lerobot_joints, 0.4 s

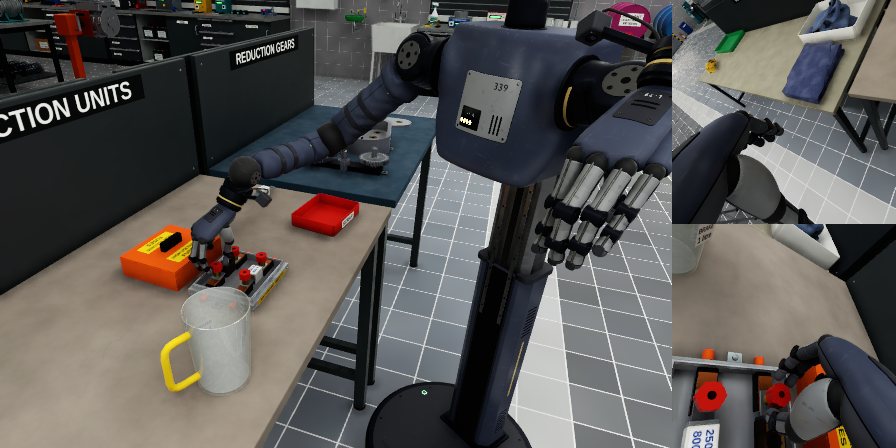R joints 19 43 -25 91 38 -56 15, 567 -328 64, 0 1 -100, 99 12 0, 32, tips 15 23 124, 24 70 125, 6 70 126, -10 40 66, -21 39 59. L joints 50 74 -11 122 78 -100 34, 438 370 447, 0 0 -100, -100 0 0, 96, tips 15 12 123, 21 -106 124, 4 -106 125, -13 -107 122, -28 -104 102. Torso joints 895. Base. Camera 864 549 659, -51 -71 -48, -82 58 2
{"right_j1.pos": 19.0, "right_j2.pos": 42.9, "right_j3.pos": -24.9, "right_j4.pos": 91.4, "right_j5.pos": 37.8, "right_j6.pos": -56.2, "right_j7.pos": 14.7, "right_grip.pos": 33, "right_thumb_x.pos": 14.9, "right_thumb_y.pos": 23.4, "right_thumb_z.pos": 124.4, "right_index_x.pos": 23.9, "right_index_y.pos": 69.9, "right_index_z.pos": 125.4, "right_middle_x.pos": 5.8, "right_middle_y.pos": 70.2, "right_middle_z.pos": 125.7, "right_ring_x.pos": -9.7, "right_ring_y.pos": 40.3, "right_ring_z.pos": 66.1, "right_little_x.pos": -20.9, "right_little_y.pos": 39.5, "right_little_z.pos": 59.5, "left_j1.pos": 49.6, "left_j2.pos": 74.5, "left_j3.pos": -10.9, "left_j4.pos": 122.2, "left_j5.pos": 78.2, "left_j6.pos": -99.8, "left_j7.pos": 34.4, "left_grip.pos": 100, "left_thumb_x.pos": 15.0, "left_thumb_y.pos": 12.0, "left_thumb_z.pos": 123.1, "left_index_x.pos": 21.1, "left_index_y.pos": -105.6, "left_index_z.pos": 124.2, "left_middle_x.pos": 4.0, "left_middle_y.pos": -106.2, "left_middle_z.pos": 125.3, "left_ring_x.pos": -12.6, "left_ring_y.pos": -106.9, "left_ring_z.pos": 121.5, "left_little_x.pos": -28.2, "left_little_y.pos": -104.4, "left_little_z.pos": 102.2, "t1.pos": 895.2, "forward.pos": 0.0, "left.pos": 0.0, "turn_left.pos": 0.0}

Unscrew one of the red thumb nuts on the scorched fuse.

{"right_j1.pos": 19.8, "right_j2.pos": 25.6, "right_j3.pos": -20.3, "right_j4.pos": 91.8, "right_j5.pos": -2.0, "right_j6.pos": -83.8, "right_j7.pos": 61.1, "right_grip.pos": 33, "right_thumb_x.pos": 15.7, "right_thumb_y.pos": 23.1, "right_thumb_z.pos": 124.4, "right_index_x.pos": 23.9, "right_index_y.pos": 69.3, "right_index_z.pos": 125.4, "right_middle_x.pos": 5.8, "right_middle_y.pos": 69.3, "right_middle_z.pos": 125.8, "right_ring_x.pos": -9.7, "right_ring_y.pos": 40.0, "right_ring_z.pos": 65.5, "right_little_x.pos": -21.4, "right_little_y.pos": 39.5, "right_little_z.pos": 59.0, "left_j1.pos": 49.7, "left_j2.pos": 74.4, "left_j3.pos": -11.0, "left_j4.pos": 122.2, "left_j5.pos": 78.1, "left_j6.pos": -99.9, "left_j7.pos": 34.4, "left_grip.pos": 100, "left_thumb_x.pos": 15.0, "left_thumb_y.pos": 12.0, "left_thumb_z.pos": 123.1, "left_index_x.pos": 21.1, "left_index_y.pos": -105.6, "left_index_z.pos": 124.2, "left_middle_x.pos": 4.0, "left_middle_y.pos": -106.2, "left_middle_z.pos": 125.3, "left_ring_x.pos": -12.6, "left_ring_y.pos": -106.9, "left_ring_z.pos": 121.5, "left_little_x.pos": -28.2, "left_little_y.pos": -104.4, "left_little_z.pos": 102.2, "t1.pos": 895.3, "forward.pos": 0.0, "left.pos": 0.0, "turn_left.pos": 0.0}
